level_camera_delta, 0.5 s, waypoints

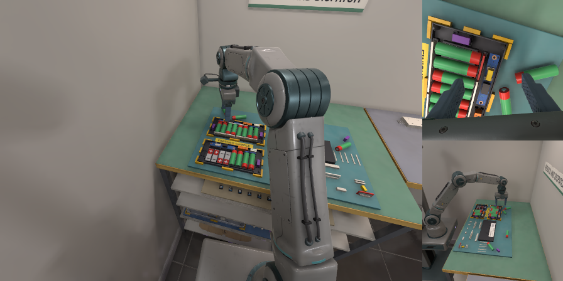R 62 449 606, 1 100 -1, -10 1 100, 75. Base. Camera 515, 0 72 70, 100 0 0

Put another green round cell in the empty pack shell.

R504514568501482500500 B500500500
